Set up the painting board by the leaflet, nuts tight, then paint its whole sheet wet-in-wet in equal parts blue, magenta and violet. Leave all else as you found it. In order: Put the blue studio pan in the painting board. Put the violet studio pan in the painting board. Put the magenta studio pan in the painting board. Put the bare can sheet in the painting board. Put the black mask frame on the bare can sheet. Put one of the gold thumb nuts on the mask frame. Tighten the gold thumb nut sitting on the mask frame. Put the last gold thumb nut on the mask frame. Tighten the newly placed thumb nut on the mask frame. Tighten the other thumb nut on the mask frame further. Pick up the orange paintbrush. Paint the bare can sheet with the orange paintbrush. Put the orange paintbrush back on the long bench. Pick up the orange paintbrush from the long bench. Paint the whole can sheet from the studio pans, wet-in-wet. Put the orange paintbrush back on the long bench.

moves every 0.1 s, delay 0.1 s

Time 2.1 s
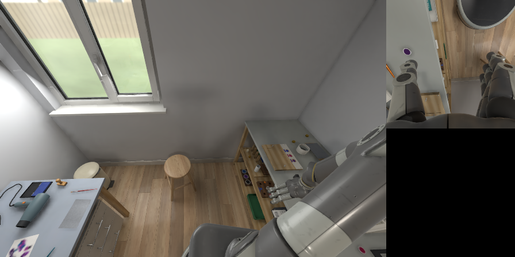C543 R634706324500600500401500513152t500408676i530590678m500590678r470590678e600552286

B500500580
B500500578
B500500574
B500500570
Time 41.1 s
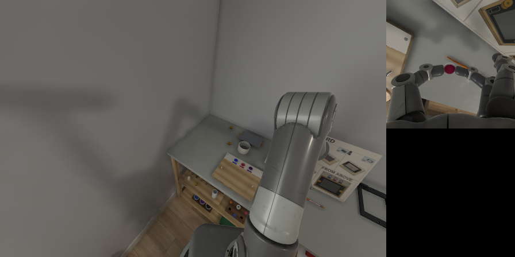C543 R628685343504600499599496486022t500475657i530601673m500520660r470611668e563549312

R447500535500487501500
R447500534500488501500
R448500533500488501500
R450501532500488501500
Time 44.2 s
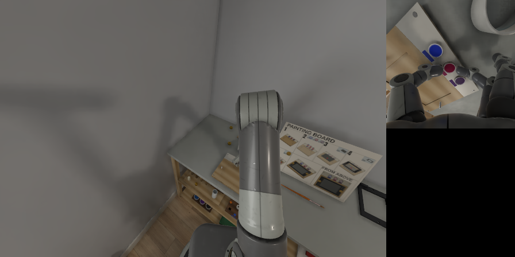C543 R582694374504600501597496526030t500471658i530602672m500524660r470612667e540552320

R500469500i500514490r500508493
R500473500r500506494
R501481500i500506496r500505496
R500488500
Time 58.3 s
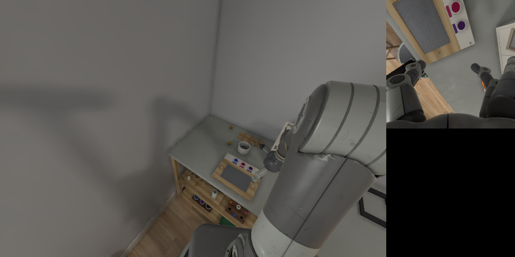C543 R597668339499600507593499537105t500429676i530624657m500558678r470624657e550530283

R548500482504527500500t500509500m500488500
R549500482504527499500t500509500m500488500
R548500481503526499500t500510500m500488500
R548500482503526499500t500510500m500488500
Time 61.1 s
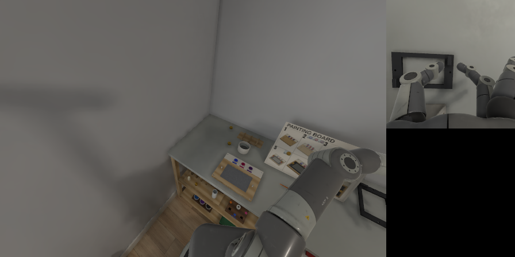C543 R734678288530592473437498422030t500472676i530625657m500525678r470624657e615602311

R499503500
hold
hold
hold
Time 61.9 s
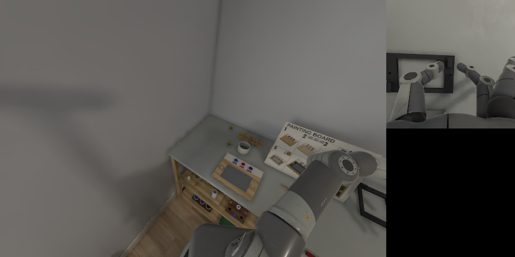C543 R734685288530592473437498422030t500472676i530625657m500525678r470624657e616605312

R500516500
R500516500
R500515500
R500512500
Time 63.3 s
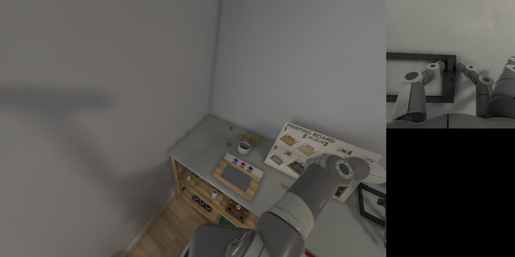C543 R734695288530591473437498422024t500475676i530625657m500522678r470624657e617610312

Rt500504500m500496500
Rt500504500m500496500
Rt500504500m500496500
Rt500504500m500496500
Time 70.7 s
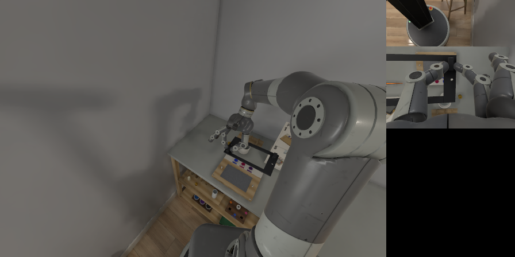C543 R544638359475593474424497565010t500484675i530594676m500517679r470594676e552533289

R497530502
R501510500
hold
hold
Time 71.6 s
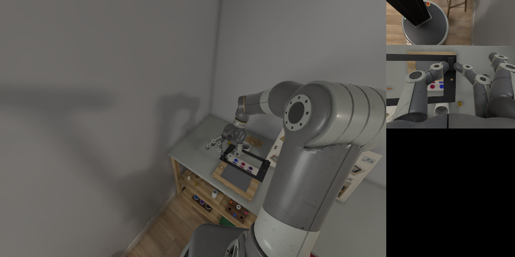C543 R542649360475594475424497565010t500484675i530594676m500517679r470594676e552534292

hold
R499522501500499499500
R497544501
R496551502
R497546501
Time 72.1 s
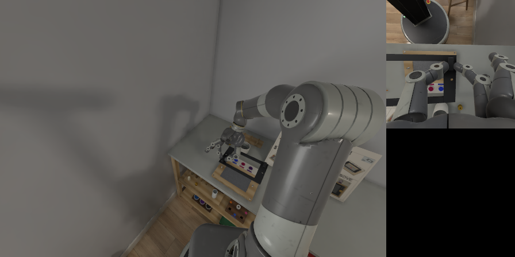C543 R542658360476594475423497564010t500484675i530594676m500517679r470594676e554537297

R499539499
R499531499
R500521500
R500512500
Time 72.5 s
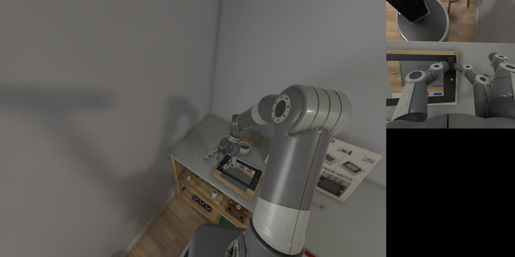C543 R541676360476593474423498564010t500484675i530594676m500517679r470594676e556543307

R500505500
hold
hold
hold
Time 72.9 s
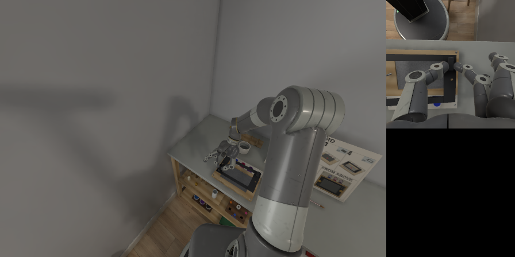C543 R541680360476594475423497564010t500484675i530594676m500517679r470594676e557544308

hold
R499499500
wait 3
R501504499501499504500
R502509499501499507500
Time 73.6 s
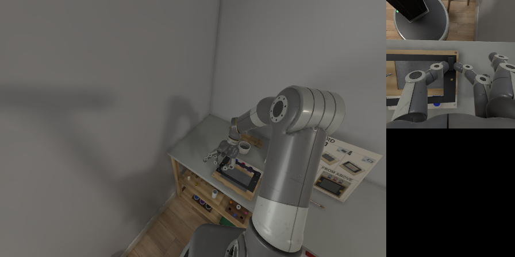C543 R541679360476594475423497564010t500484675i530594676m500517679r470594676e557544308

R503512500
R501512500
R499511500500500500500
R500511499
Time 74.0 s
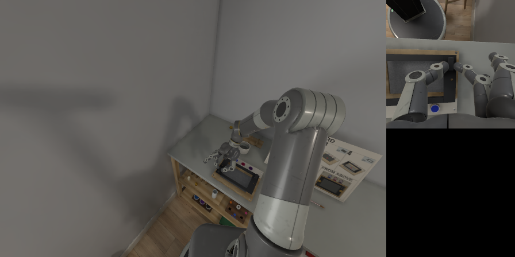C543 R541684360470592476423492563010t500484675i530594676m500517679r470594676e561547311

R501511500
R500510500
R500508500
R500506500
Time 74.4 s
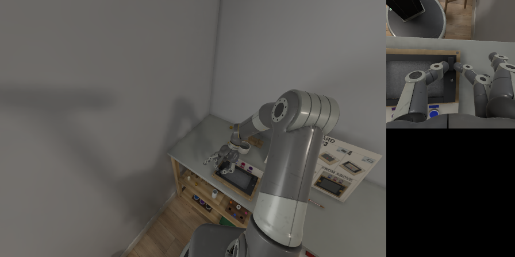C543 R541689360470592476423491563010t500484675i530594676m500517679r470594676e562549314

hold
hold
hold
Rt500516493i500503499m500470485r500503499
Rt500504497i500514493m500487492r500512494
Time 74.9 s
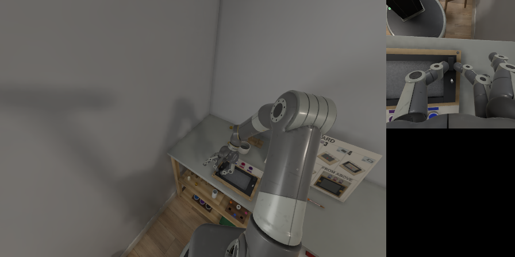C543 R541691360470592476423491563010t500484675i530595676m500517679r470594676e562550314

Rt500489500i500521488m500506498r500522488
R500499500500500500500t500484501i500516490m500514499r500521487
R500497500t500483502i500516489m500516501r500516489
R501493501t500490501i500512490m500511501r500511491
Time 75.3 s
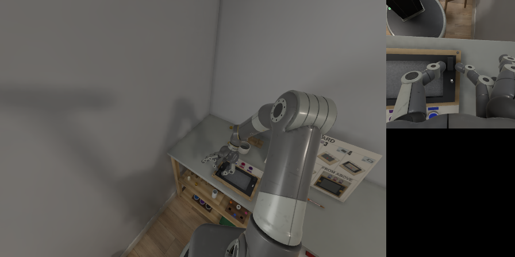C543 R541690360470592476423491563027t500474675i530614666m500524677r470615664e562550314

R502484505501498499500m500504501
R505477512502495499500t500499500i500503497
R511481526504488497500i500503497m500499500r500502498
R517489541505482495500i500503497m500499500
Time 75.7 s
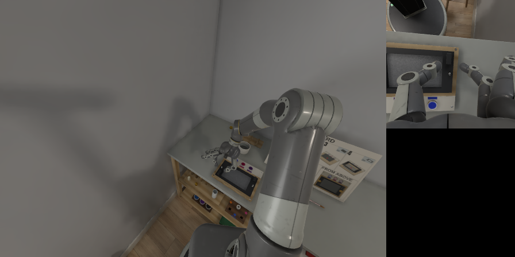C543 R543683364472593477419491558041t500467676i530620661m500531678r470624658e561547312

R520495549506480495500i500503497
R521498550508479495500i500503497
R522499550509478495500i500503497
R522500552509477496500i500503497
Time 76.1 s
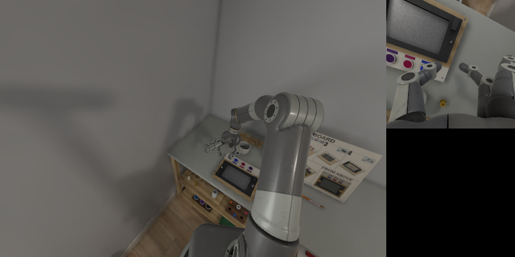C543 R554680388488597481403493525041t500467676i530618663m500531678r470624657e561556321

R522501552510477497500i500503497
R522501549510478498500
R521501545510481498500i500505496
R519503540509483499500
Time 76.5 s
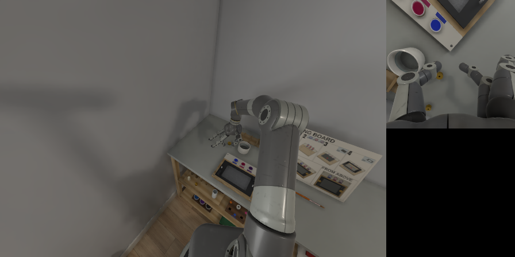C543 R563681407495599490400495495041t500467676i530616665m500531678r470624657e563563327

R515504532507486500500
R511504524506490500500i500505496
R506505515504494500500i500505496
R503506506
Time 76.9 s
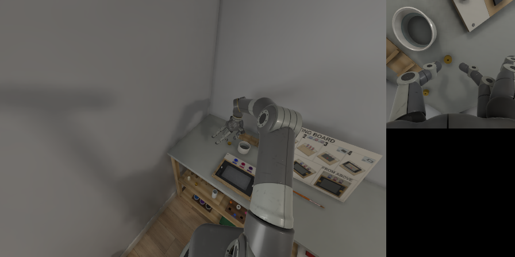C543 R569683421497600498403496475041t500467676i530622659m500531678r470624657e567572332

R501504502501499499500
R500501500
R499500500501500500500
R500500500
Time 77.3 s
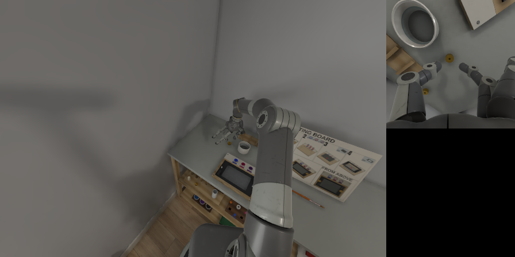C543 R569684421498600499403497474041t500467676i530625657m500531678r470624657e567573333

hold
R500501500
R500509500
R501517501500501500500
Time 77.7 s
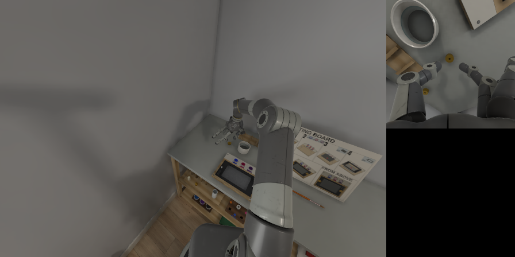C543 R569684422497600500403497474041t500467676i530625657m500531678r470624657e567573333

R501519501
R500517500
R500514499
R500512500
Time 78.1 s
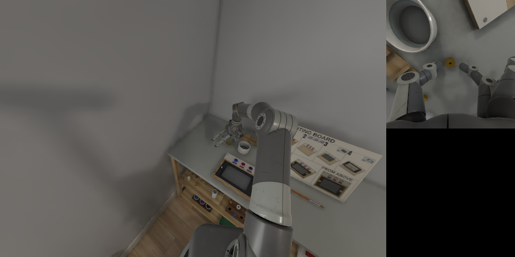C543 R570693422497600499403497475041t500467676i530625657m500531678r470624657e567577335

R500509500
R500506500
R500503500
hold
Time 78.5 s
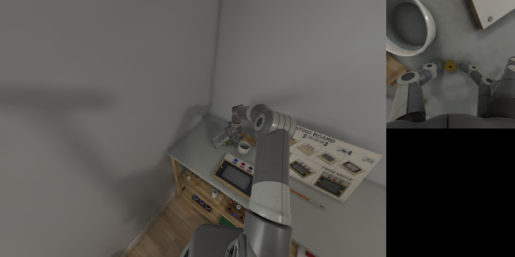C543 R570696422497600500403497475040t500467676i530625657m500531678r470624657e568579336

hold
Rt500505500m500495500
hold
Rm500495500
Rt500505500m500495500
Rt500504500m500495500
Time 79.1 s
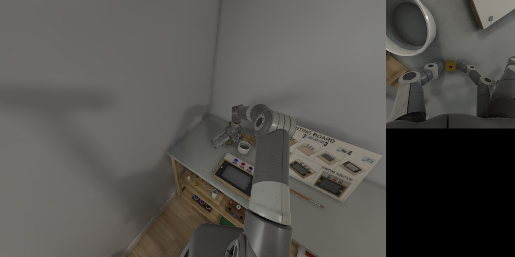C543 R570696422498600500403498475032t500471676i530625657m500526678r470624657e568579336

Rt500504500m500495500
Rt500504500m500495500
Rt500504500m500495500
Rt500499500m500499500
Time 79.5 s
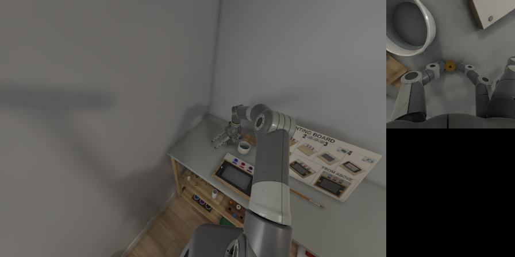C543 R570696422497600500403497475022t500475676i530625657m500521679r470624657e568579336

Rt500504499i500498502m500492497r500498502
Rt500509497i500493506m500485494r500495504
Rt500513495m500480491r500493506
Rt500513495i500492506m500481492r500492506
Rt500514496i500492506r500492506
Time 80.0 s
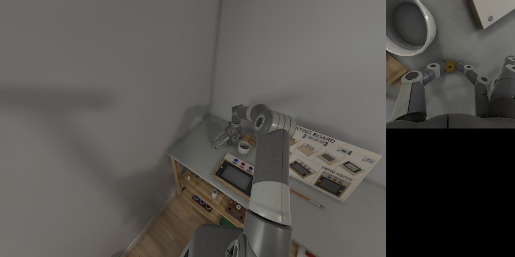C543 R570696422497600500403497475019t500476675i530619662m500518677r470619661e568579336

Rt500513496i500492506r500492506
Ri500492505r500492505
Ri500492505r500492505
R500497500i500492505r500492505
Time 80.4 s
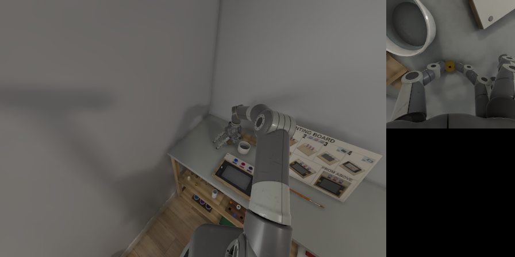C543 R570696422497600500403497475019t500476675i530609669m500519677r470610668e568579336

R500493500i500492505r500492505
R499482497i500493504r500492504
R497470492r500492504
R492466481500499500500r500493503
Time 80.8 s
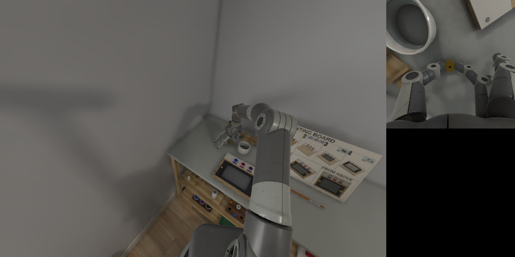C543 R569692421497600500403497475019t500476675i530601674m500519677r470601673e567576334

R485473465i500498501
R480482453499499500500e490458470
R477490448499499500500
R476496446499499500500
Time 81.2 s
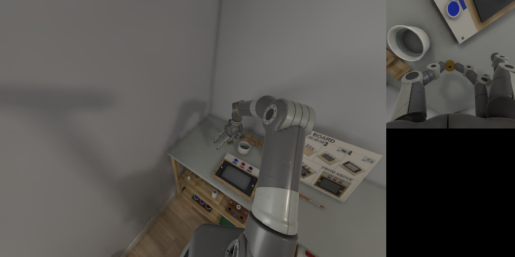C543 R562680405498600500404498473019t500476675i530598675m500519677r470595676e563555320

R476499444499499500500
R477500446499499501500
R479501450499499501500
R482502458499499500500
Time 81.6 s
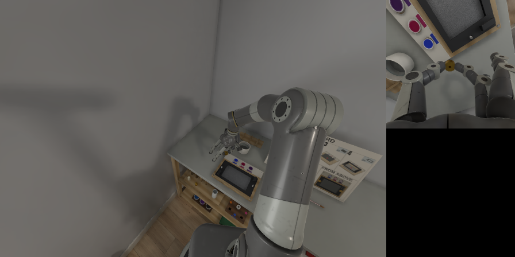C543 R553680384498600500404498472019t500476675i530598675m500519677r470595676e560545309

R485503467499499500500
R490504477
R495506488
R498505496
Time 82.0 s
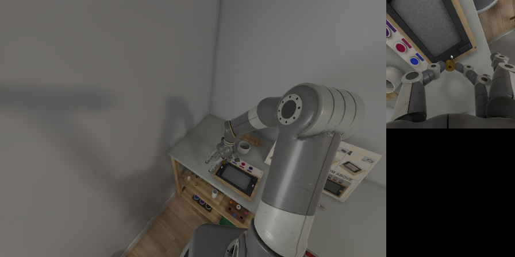C543 R546681368498600500404498471019t500476675i530598675m500519677r470595676e556540302

R499503499
hold
hold
hold
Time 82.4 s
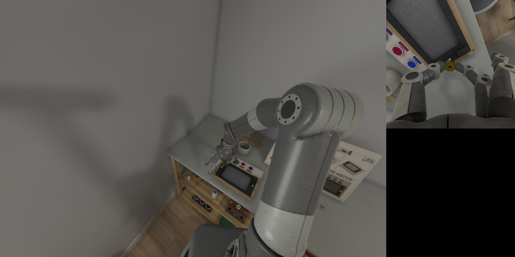C543 R545682367497600499404497471019t500476675i530598675m500519677r470595676e556540302

R500503500500499500500
R501507500
R501509501
R500509501
R500509500
